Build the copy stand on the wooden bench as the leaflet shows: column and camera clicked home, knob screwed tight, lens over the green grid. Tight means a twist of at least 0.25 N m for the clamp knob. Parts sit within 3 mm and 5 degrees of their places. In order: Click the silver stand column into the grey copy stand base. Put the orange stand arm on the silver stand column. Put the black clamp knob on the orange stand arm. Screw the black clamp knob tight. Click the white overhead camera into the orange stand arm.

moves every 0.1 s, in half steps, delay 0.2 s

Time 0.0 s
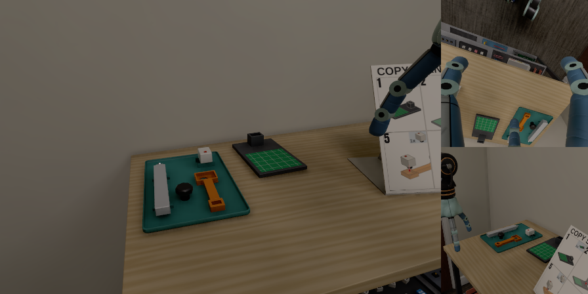C523 R559528314500600500400500491142t500418647i571541647m429541647e594449236

hold
B503502501
B511507505
B522514511
B533521516
B541526520
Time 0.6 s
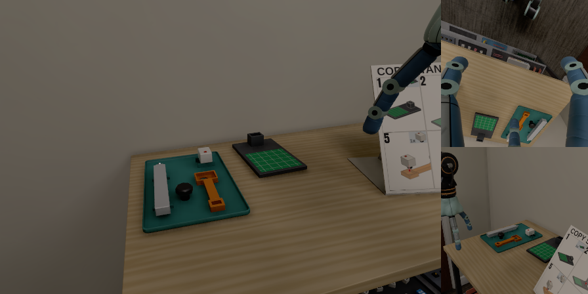C523 R556528316500600500401500490142t500418647i571541647m429541647e592449237

B547530523
B550533524
B552534525
B551533525
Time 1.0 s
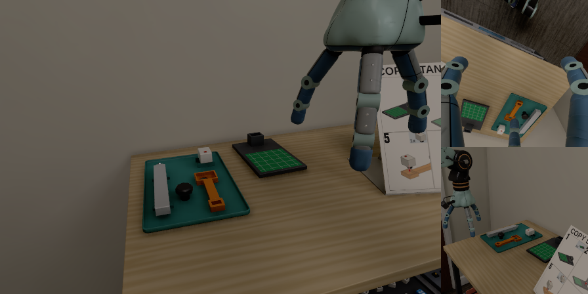C523 R536528331500600500401500483142t500418647i571541647m429541647e579449253

B548531524
B542527521
B534522516
B524516512
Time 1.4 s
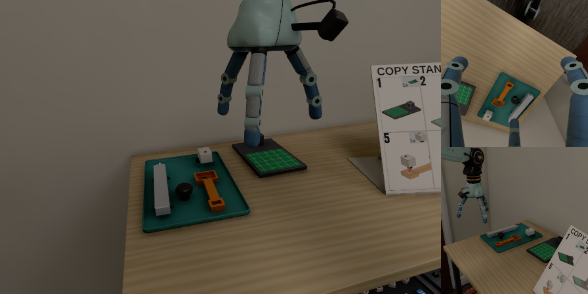C523 R509528348500600500403500475142t500418647i571541647m429541647e555449276

B513509507
hold
hold
hold
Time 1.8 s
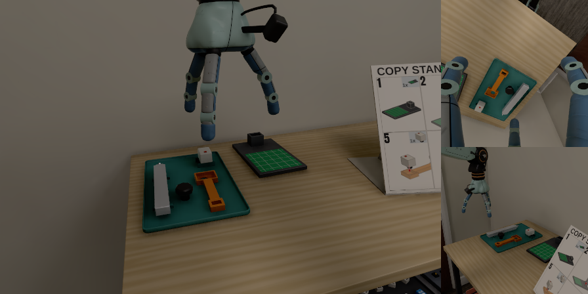C523 R500528353500600500404500473142t500418647i571541647m429541647e548449281

hold
hold
hold
hold
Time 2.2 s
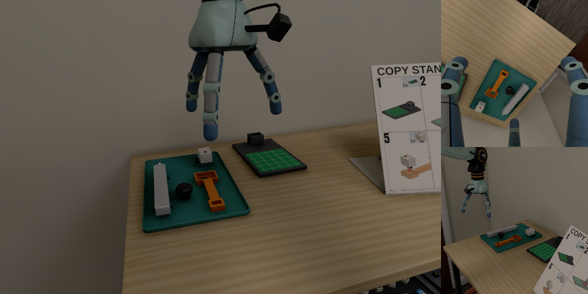C523 R501528352500600500404500473142t500418647i571541647m429541647e549449281

R491506510500504500500t500509500i492495500m508495500
R479514525500512500500t500512500i490494500m510494500
R466518542498530499500t500511500i490495500m510495500
R456518553498550499500t500508499i491495499m509495499
R452516558498564499500t500506500i491495500m509495500
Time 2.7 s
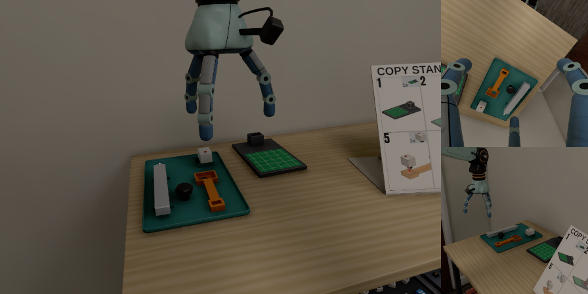C523 R499530355500600500403500477131t500426647i564537647m436537647e547450284

R451516560498572499500t500505500i491494500m509494500
R455516557499576497500t500506500i490494500m510494500
R458514554501576498500t500507500i490494500m510494500
R461516550501576498500t500508500i490495500m510495500
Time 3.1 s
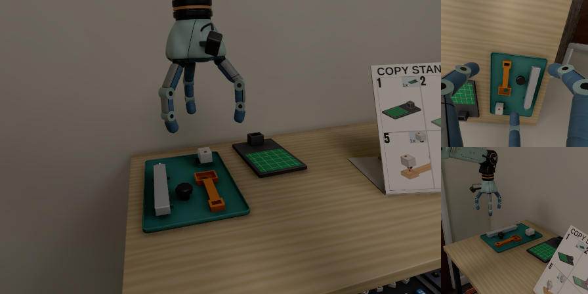C523 R489533367501600497403501523109t500435647i553531647m447531647e537457298

R464518545499574497500t500508500i491495500m509495500
R466520542499574497500t500508500i496498500m504498500
R464522539499576497500t500508500i496498500m504498500
R467524538499576496500t500508500
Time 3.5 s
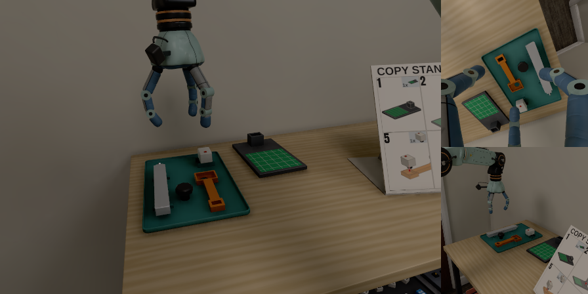C523 R480537378502600495431504572085t500444647i542524647m458524647e528466309

R469528536499576496500t500501500i494496499m506496499
R471530533499574496500t500510498i483490496m517490496
R472532529500576494500t500504499i495497499m505497499
R473534525500576494500t500503500i505503501m495503501
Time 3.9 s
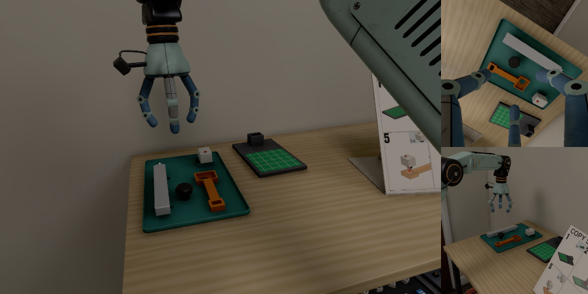C523 R472543388502600493490507599071t500452647i536521646m464521646e519481321

R476536524500576494500
R476538522500576494500
R477540518500574494500
R481544515500574494500
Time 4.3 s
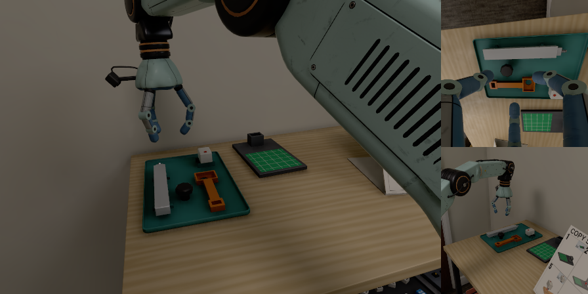C523 R467550393503600491540507591067t500457646i535520647m465520647e514490326

R484548512501574492500
R485550508501570492500
R488550505500560494500
R493544502499540496500
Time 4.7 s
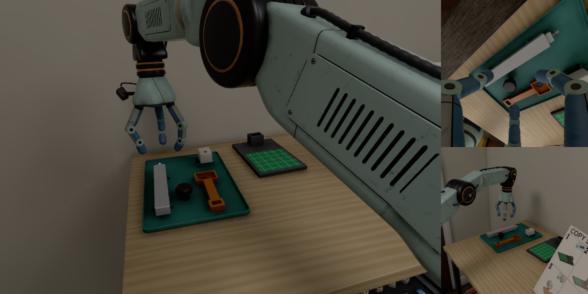C523 R463560396503599489584503555071t500456646i538522647m462522647e510503331

R498534499501520498500
R498520499
R500506500500502500500
hold
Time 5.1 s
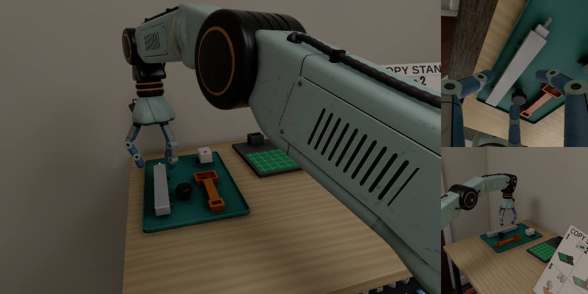C523 R461569396503599488597500525071t500456646i538522647m462522647e509507332

R500500500
Rt500506500i495497500m505497500
R500508500t500502500i497498500m503498500
R503518499t500509498i489493497m511493497
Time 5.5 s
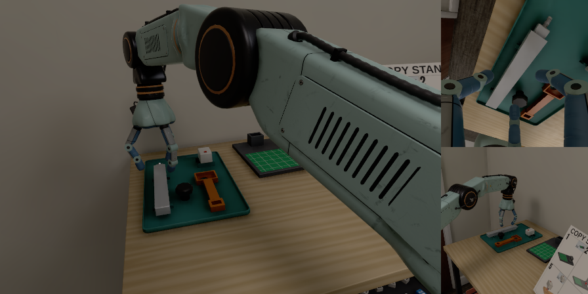C523 R461570396503599488597500524071t500457646i538522647m462522647e509507332

R505528497t500505500i495497500m505497500
R503532499502500501500i496498500m504498500
R503534499t500503501i499500501m501500501
R503530497t500506499i491495498m509495498
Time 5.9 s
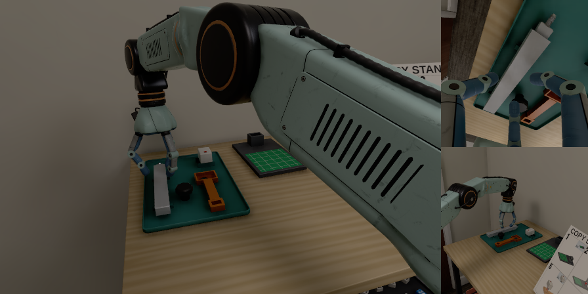C523 R462576396503599488597500525053t500465646i530517646m470517646e509506332

R501522498t500501500i499500500m501500500
R500512500
Rt500498501i504502501
Rm498501501
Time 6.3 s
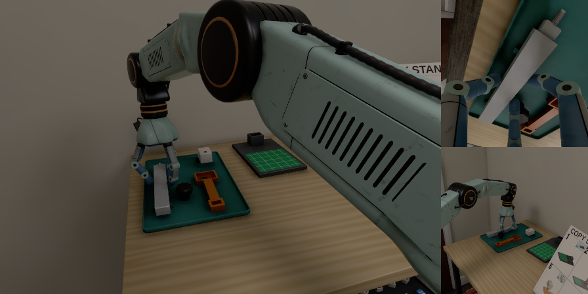C523 R462580395503599489597500525045t500468646i526515646m474515646e509505332

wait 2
Rt500512500i490494500m510494500
hold
Rt500508500i493496500m507496500
Rt500506496i494495496m507495496
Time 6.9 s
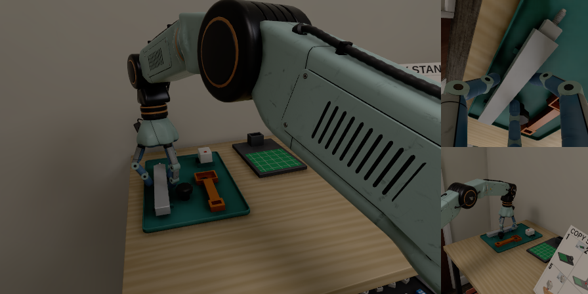C523 R462581395503599489597500525047t500469647i527516647m473516647e510505332

R500502500t500514493i486489492m515489491
Rt500519490i480486487m520486487
Rt500520491i483487490m516487490
Rt500523490i487486492m512486492
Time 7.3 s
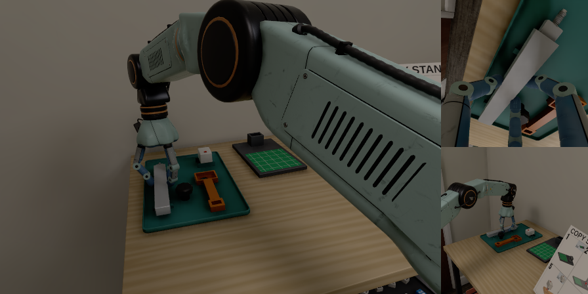C523 R462581395503599489597500525035t500472647i520514645m481513645e509505332

Rt500521492i488488493m513487492
Rt500521491
hold
hold
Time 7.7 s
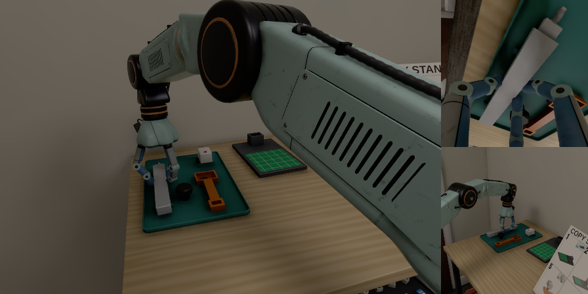C523 R462581395503599489597500525027t500473646i513513643m487513643e509505332

Ri491487493m509486493
R500492500e500492500
R500480500e501482498
R500466500e501470498
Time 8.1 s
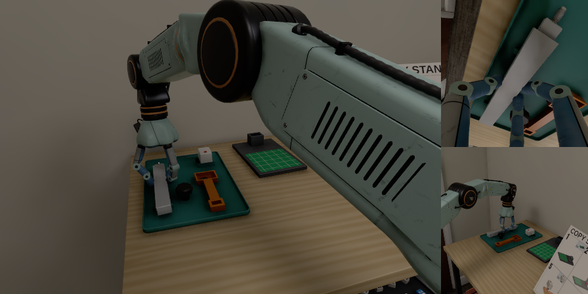C523 R462581395503599489597500525025t500473646i511513642m490513642e509505332

R500456500e501462498
R500448500i492486493m509485492e501456498
R500444500e500456500
R500452500e500458500
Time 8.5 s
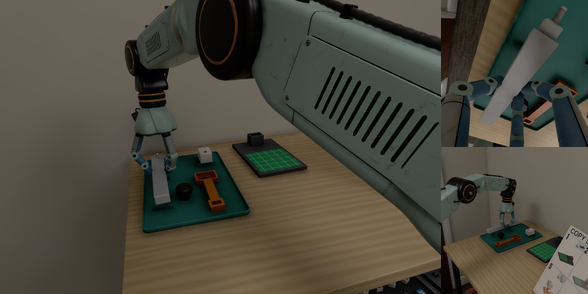C523 R462573395503599489597500525024t500473646i511513642m490513642e509499331

R499456502i492485493m508484492e500458500
R499458502e499456502
R499456502e499452502
R499452502e500446500
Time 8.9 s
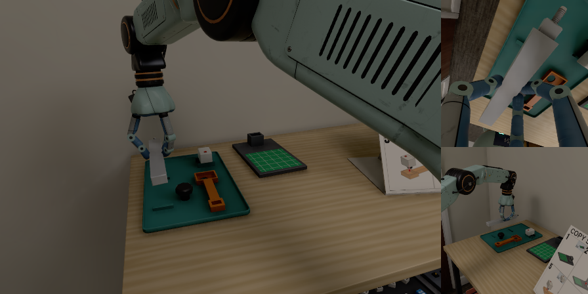C523 R462562396503599489597500525024t500472646i511512642m490513642e509489331

R500450500e500442500
R500452500e499440502
R499454502t500522491i493484494m507483493e499440502
R499456502e499436502
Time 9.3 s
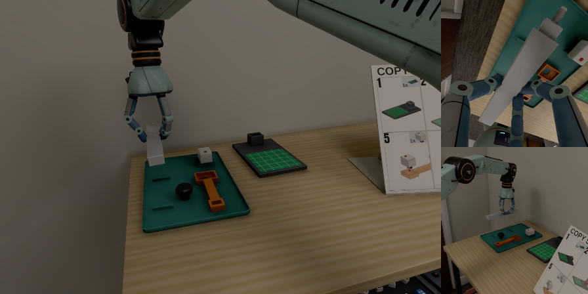C523 R462550396503599489597500525024t500472646i511512642m490512642e509475332

R500460500e499432504
R501470498i490488492m511488492e499430504
R501484498e499448504
R501496496
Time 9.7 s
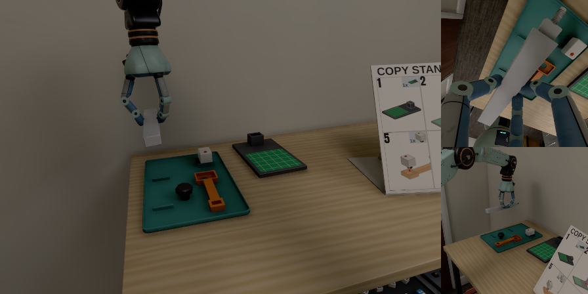C523 R462542396503599489597500525024t500472647i511512643m489512643e509464333

R502504494
hold
hold
hold
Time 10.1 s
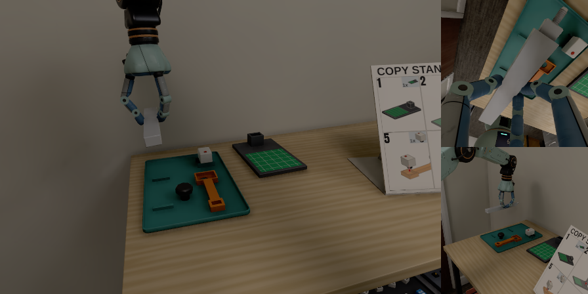C523 R462542395503599488597500524024t500472647i510512642m490512643e509457334

R500482506
R505466510504500501500t500525489i488485490m513485489
R521470534515502505500t500526488i487485489m514484488
R537486560529504509500
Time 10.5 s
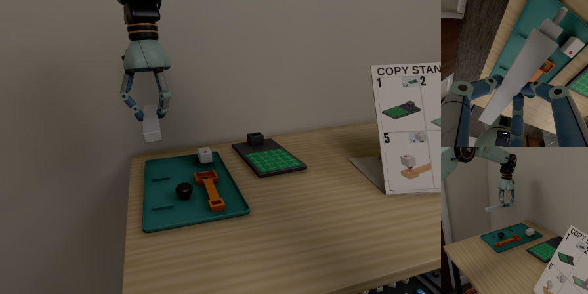C523 R462538396502599490597500525024t500472647i510512642m490512643e510456333

R549496577536506513500i487485489m513485489
R558504582538504512500
R562508583540504513500
R562508581542502513500
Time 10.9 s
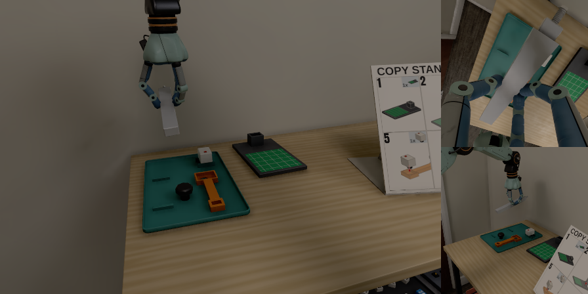C523 R472537413495599514598502522022t500472647i508512641m493512641e518447332

R567508580544500512500
R570506577545500510500
R572504576545498510500
R574502572547496511500
